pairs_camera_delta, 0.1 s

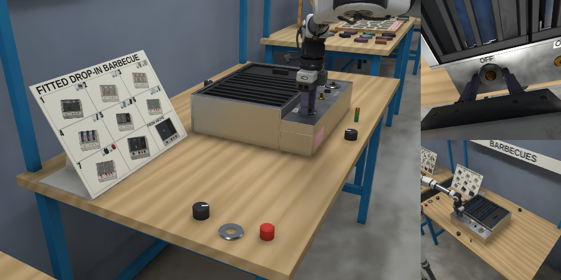R 286 -93 1221, 1 91 42, 50 -37 78, 52. Base. Camera 543, -2 -91 -42

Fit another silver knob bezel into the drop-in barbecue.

position x=+0 y=+1 z=+0 grip=+11 | base forward=+0 left=+0 turn_left=+0.0
